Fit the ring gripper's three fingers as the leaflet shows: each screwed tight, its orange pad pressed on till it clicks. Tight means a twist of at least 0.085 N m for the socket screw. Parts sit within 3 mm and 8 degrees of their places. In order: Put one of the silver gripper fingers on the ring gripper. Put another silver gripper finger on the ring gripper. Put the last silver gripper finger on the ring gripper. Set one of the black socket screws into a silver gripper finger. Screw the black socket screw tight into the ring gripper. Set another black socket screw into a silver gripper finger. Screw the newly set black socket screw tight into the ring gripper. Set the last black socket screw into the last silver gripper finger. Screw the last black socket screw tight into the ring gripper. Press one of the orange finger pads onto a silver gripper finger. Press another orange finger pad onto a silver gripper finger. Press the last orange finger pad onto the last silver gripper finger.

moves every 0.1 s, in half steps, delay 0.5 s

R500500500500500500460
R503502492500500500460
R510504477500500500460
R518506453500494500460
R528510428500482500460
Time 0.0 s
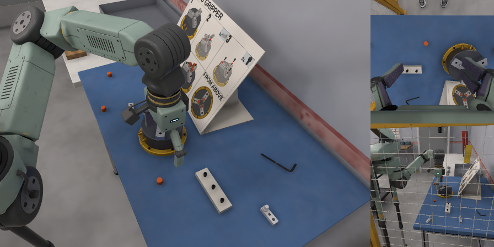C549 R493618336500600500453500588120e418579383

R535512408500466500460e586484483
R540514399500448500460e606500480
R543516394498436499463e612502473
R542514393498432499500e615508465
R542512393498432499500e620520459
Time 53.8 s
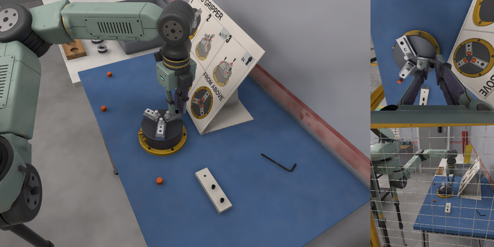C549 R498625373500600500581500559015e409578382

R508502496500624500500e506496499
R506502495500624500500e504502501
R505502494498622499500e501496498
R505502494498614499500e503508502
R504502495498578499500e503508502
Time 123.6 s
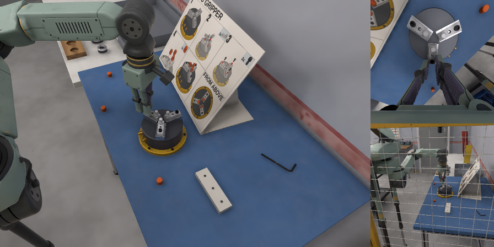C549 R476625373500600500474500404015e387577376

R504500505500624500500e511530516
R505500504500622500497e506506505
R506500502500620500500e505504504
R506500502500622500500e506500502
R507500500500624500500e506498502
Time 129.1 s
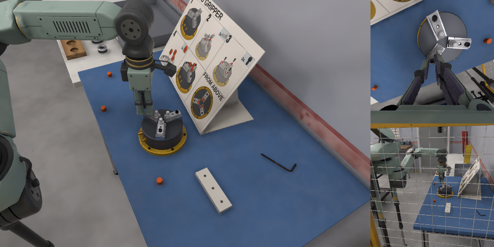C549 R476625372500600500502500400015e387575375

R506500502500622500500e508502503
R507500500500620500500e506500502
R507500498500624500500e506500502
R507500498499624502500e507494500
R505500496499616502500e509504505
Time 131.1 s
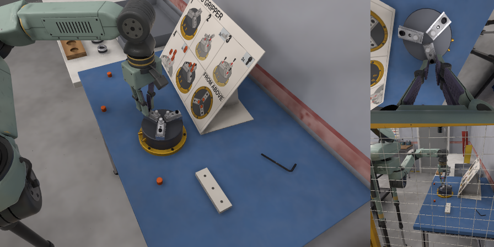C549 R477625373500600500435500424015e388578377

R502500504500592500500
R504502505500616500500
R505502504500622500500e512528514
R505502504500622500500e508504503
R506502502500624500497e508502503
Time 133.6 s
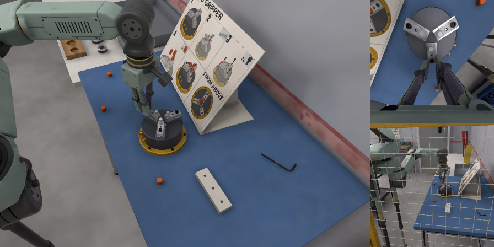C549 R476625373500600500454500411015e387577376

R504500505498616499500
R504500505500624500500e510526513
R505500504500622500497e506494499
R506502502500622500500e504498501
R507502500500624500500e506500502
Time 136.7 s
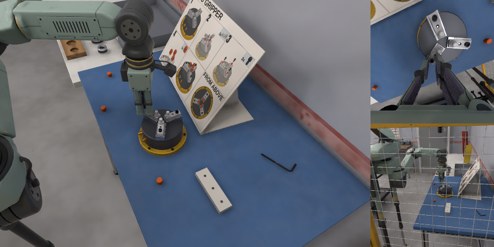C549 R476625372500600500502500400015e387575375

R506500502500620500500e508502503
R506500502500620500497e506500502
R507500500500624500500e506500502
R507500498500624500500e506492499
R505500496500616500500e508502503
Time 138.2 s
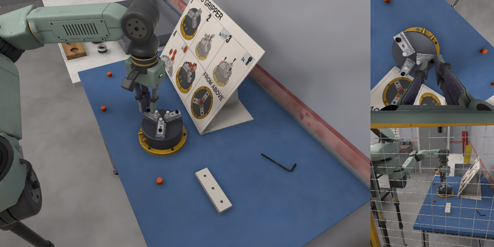C549 R479625374500600500407500537015e390581379

R496498495500380500500e495496496
R496500495500384500500e497502500
R498500496500418500500
R500500497500468500492
R502500501500534500500
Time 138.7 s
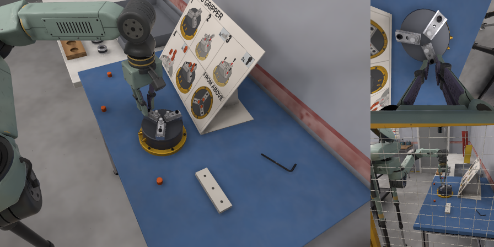C549 R477625373500600500427500431015e388578377

R502500504500590500500
R504502505498618499500
R504502505500624500500e511532516
R505502504500624500500e509508505
R506502502500622500500e508504503
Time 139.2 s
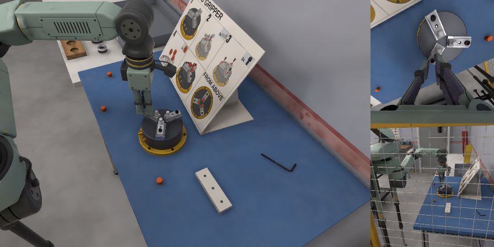C549 R476625372500600500495500400011e387578377

R507502500500624500500e506500502
R507502500500624500500e507496500
R507502498499624502500e507494500
R505502496499616502500e508500503
R504502495500580500500e503496500
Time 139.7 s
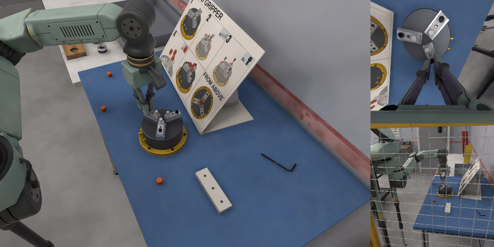C549 R477625374500600500416500445008e389585381

R500502497500534500507e496488495
R497502500500466500500
R496500502500410500500e484454475
R494500501500384500500e486468482
R492498501500380500500e489488491
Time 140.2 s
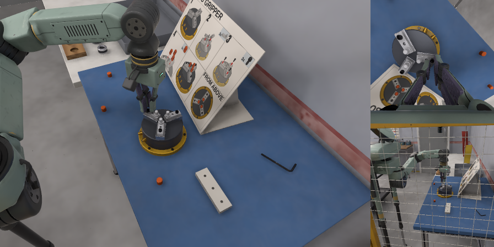C549 R479625374500600500413500550008e391585381

R493500500498378499500e491498495
R494500498500380500500e492500497
R495500496500376500500e494496495
R495500496500378500500e494500498
R496500495500380500500e496508502
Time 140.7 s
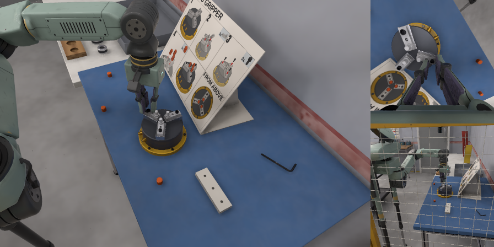C549 R478625374500600500401500515015e389578377

R498500493500386500500e497498498
R499500494500420500500e498494496
R500500497500468500492e500506503
R500500503500534500500
R501500506500590500500
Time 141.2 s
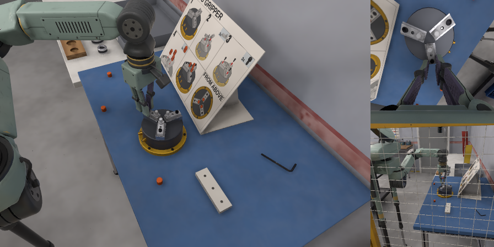C549 R477625373500600500444500417015e387577376

R502500507500616500500
R504500505500620500500e512524514
R505500504500622500500e504496501
R506500502500624500497e504496501
R507500500500622500500e507496500
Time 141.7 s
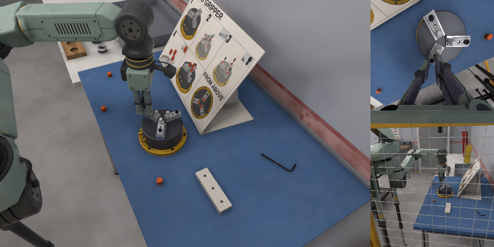C549 R476625372500600500487500401011e387580377

R506500499500622500500e506500502
R507500498500622500500e508502503
R505500496500616500500e508502503
R502500497500580500500e501494498
R501500498500540500507e498490496
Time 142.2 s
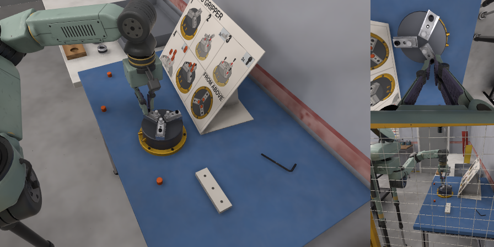C549 R477625374500600500406500466008e390586381

hold
hold
R500500500500500500500
R498500499500498500500
R495500494500486500500
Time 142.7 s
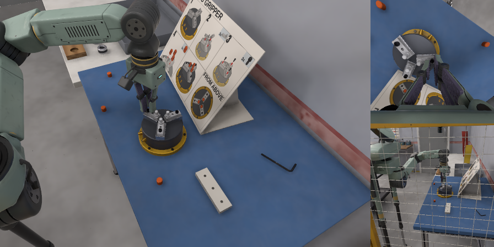C549 R479625374500600500420500561008e392585381

R493500490500474500500
R491500488500468500500
R493500487500468500500
R496500492500472500500
R500500497500478500485
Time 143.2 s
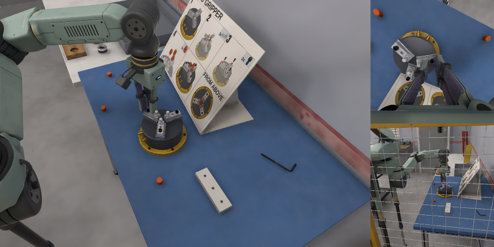C549 R479625374500600500424500565015e391585381

hold
hold
hold
hold
hold
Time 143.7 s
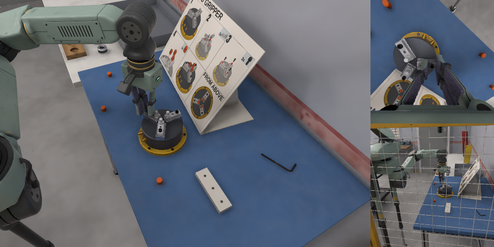C549 R477625371500600500410500544015e389581379

hold
hold
R499498502500522500500e499504502
R497498500500544500500
R496498502500554500500
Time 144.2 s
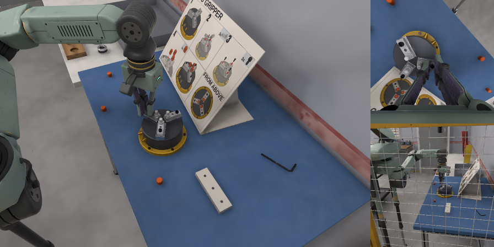C549 R477625371500600500408500539009e389581378

R498500503500554500500
R498500503500554500500e504514505
R498500503500556500500e498492496
R498500503500554500500
R498500503500554500500e504512505
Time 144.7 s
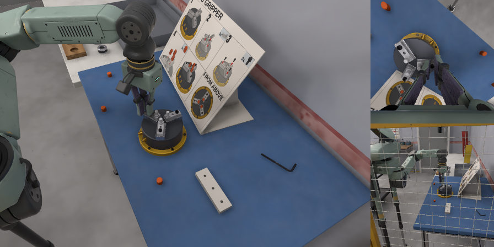C549 R477625371500600500415500553008e389582379

R499500502500554500500
R500500503502552501500
R500500500500484500500
hold
hold
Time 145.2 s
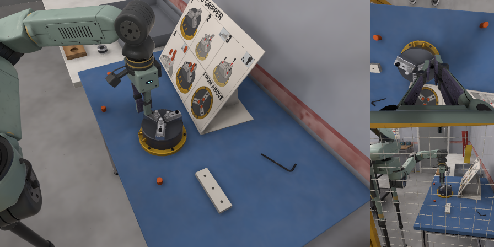C549 R476625372500600500456500590008e389587381

R500500500
hold
R500500500500498500510
R500500500500500500507
R501500498500484500500
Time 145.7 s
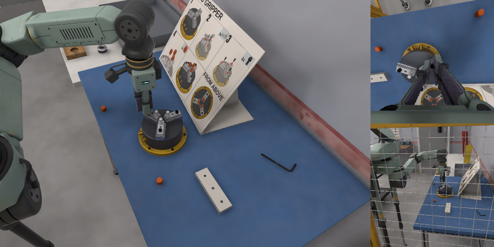C549 R476625372500600500465500594008e389587381

R502500497500446500500e495468486
R504500495500414500500
R504500495500402500500
R504500498500414500500
R501500498500442500500
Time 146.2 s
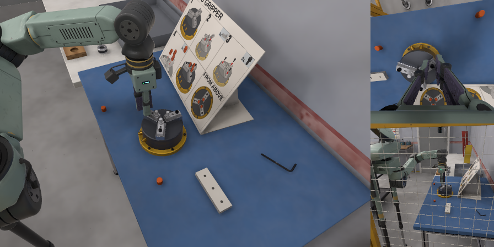C549 R476625372500600500463500593015e389587381

R501500498500472500485e500498500
hold
hold
hold
R500500500500500500500
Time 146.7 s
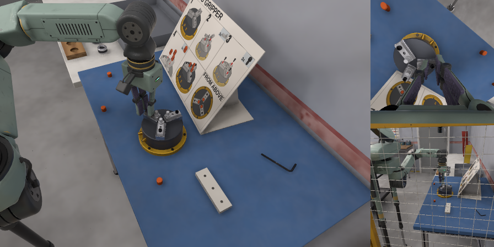C549 R477625371500600500411500546015e388577377

hold
R500500500500506500500
R499500502500520500500
R499500502500534500500
R499500502500540500500
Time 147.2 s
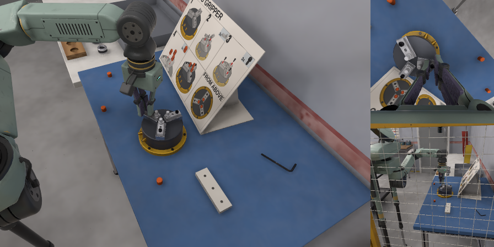C549 R477625371500600500408500538009e388577377

R499500502500534500500
R499500502500518500500
R500500500500506500500
hold
hold
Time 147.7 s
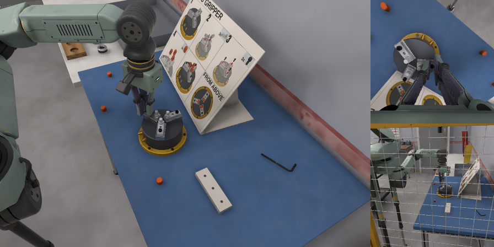C549 R477625371500600500415500553008e388579378

R500500500500502500510
R500500500500502500507
hold
hold
R500494500
R500480500
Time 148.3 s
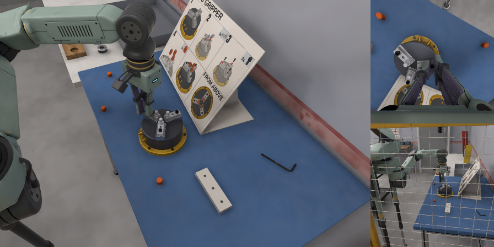C549 R477625371500600500422500562008e389582379

R495464504
R481456511
R459462524500500500526
R431490540500502500500e437516480
R410514552e414518464
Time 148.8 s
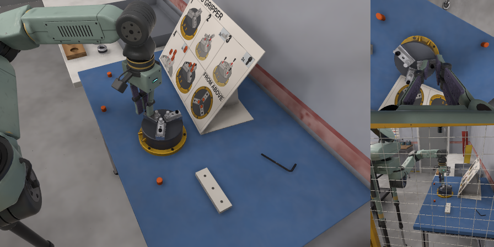C549 R477625371500600500422500563016e389582379

R401530557500504500500e408516452
R402540558500504500500e416530455
R405550555499504502500e424522451
R418556548e435514453
R442556533502502501500e456520469
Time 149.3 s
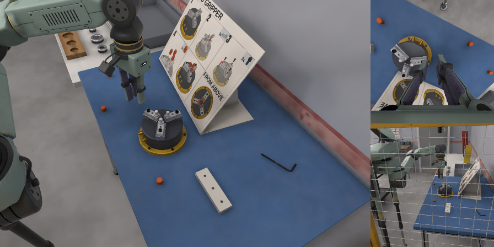C549 R466618378500600500423500564027e376582373

R469548517e475524486
R488534509
R496518502
hold
hold
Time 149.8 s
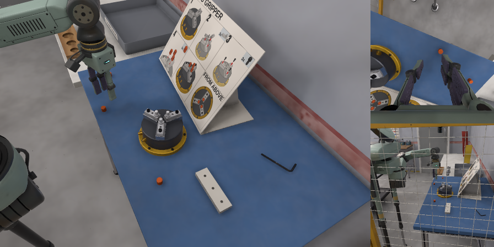C549 R443628391500600499425501566042e359587363

hold
hold
hold
R503514500500502500486
R503530500
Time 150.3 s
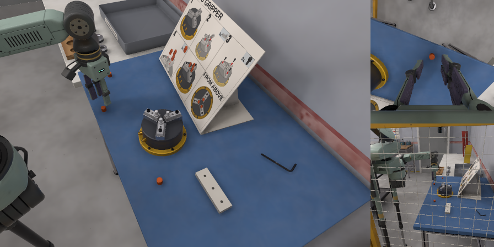C549 R439636393500600500425500566042e356591361

R502540501
R500540500
R500528500
R500516500
hold
hold
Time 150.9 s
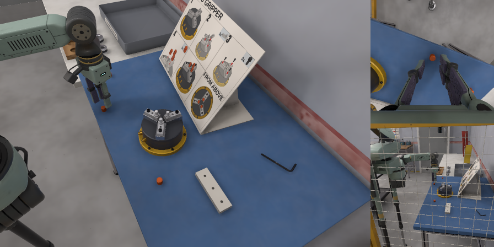C549 R439640393500600500426500567031e356592362

R500500500500500500472
hold
hold
hold
hold
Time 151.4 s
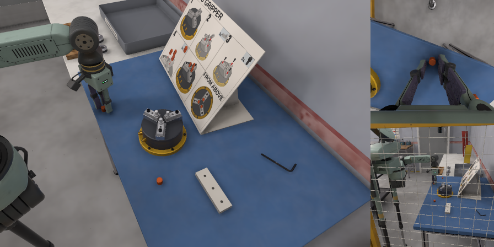C549 R439646393500600500426500567028e355596362

hold
hold
hold
hold
hold
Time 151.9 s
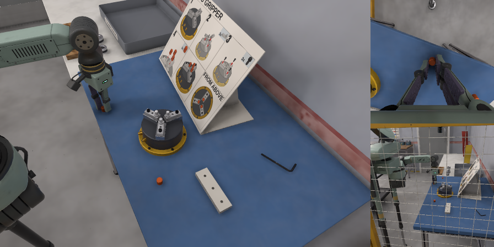C549 R439646393500600500426500567015e355596362

R500484500
R503464500
R512436494500506500500
R528418486500514500500
R557416475500524500500
R581428464499532502500e568450537
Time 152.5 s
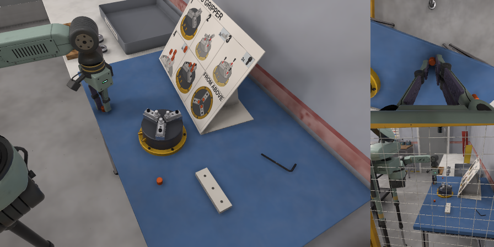C549 R439646393500600500426500567014e355596362

R600446456499536502500
R608462452500536500500
R611470451498536499500
R611472451498538499500e600474537
R613474451500538497500e607474532
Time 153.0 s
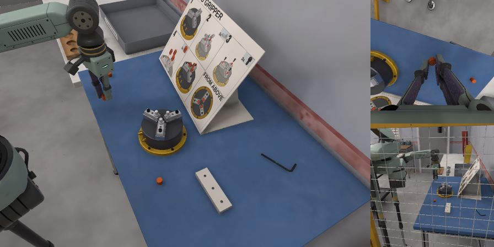C549 R446629390500600500433500574014e361588365

R607482453501534498500e603480524
R586496460500524497500
R563512470500512497500
R534518486
R511516496500502500500
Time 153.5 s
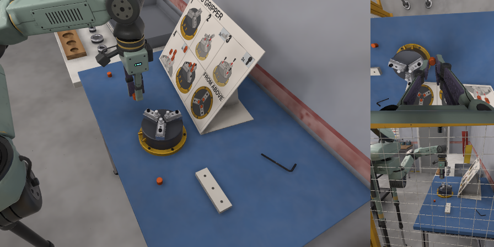C549 R474618378499600500461500592014e387578376

hold
hold
hold
R500502500
hold
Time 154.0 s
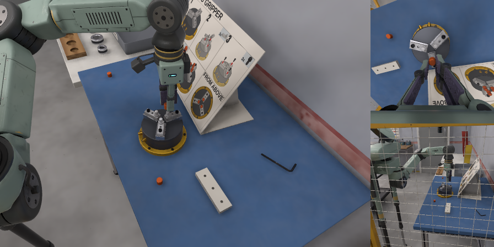C549 R494617369500600500479500598014e406575381

hold
hold
R499506502
R499512502
R500514500
R500512500
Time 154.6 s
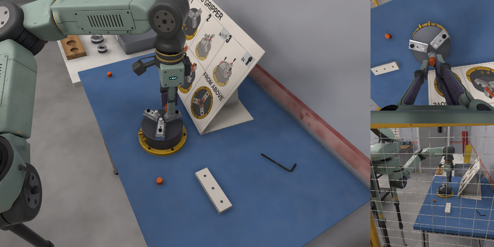C549 R494618369500600500479500598014e406576381

R500512500
R500514500
R500516500
R500514500
R500514500
R500518500
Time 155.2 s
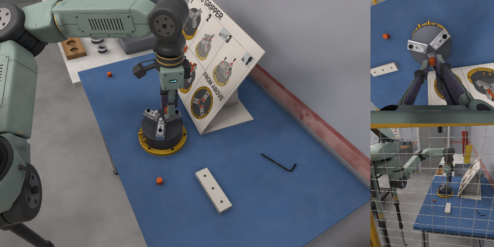C549 R494621369500600500479500598014e406578382

hold
hold
R500510500
R500504500
R500500500
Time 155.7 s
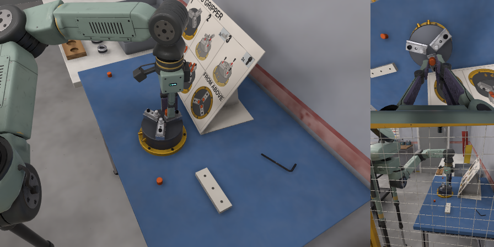C549 R494623369500600500479500598014e406579382

R500496500
hold
hold
R500500500
hold
hold
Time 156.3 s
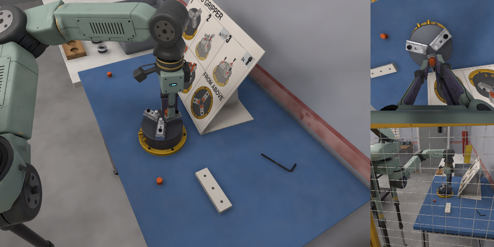C549 R494623369500600500479500598014e406579382

hold
R500500500500500500510
R500500500500500500506
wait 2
R500494500
R500478500
R497464490500494500521
R496460466500478500500e505484494
R495470444500456500500e506486495
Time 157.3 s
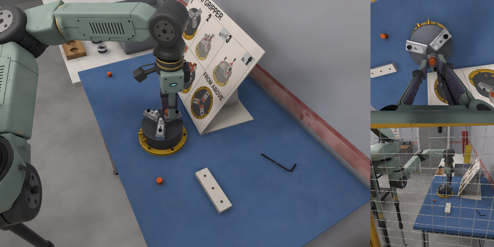C549 R494623369500600500479500598021e406579382

R493490427500432500500e505480491
R490508414500414500500e508486493
R490518411500408500500e514500501
R490524411497408500500e522508507
R490530414497408500500e530510508
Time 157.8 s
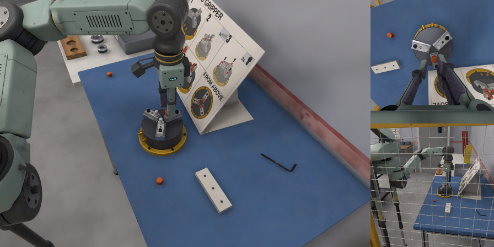C549 R493617366500600500472500596025e407576381

R491538417497406500500e534512508
R493548427498408499500e542530514
R495556438498418499500e536526512
R496560459497444500500e529530512
R497550480499470502500e523538515
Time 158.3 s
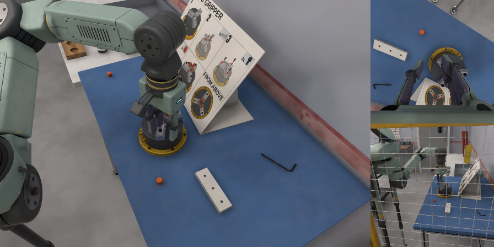C549 R491618344500600501415500552042e410574380

R499532492500488500500e515532514
R500516497
R500506500
hold
hold
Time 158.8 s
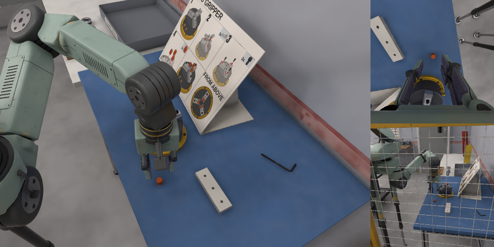C549 R489631327500600500402500481042e419579383

hold
hold
R499514502500500500486
R500530503
R500540503
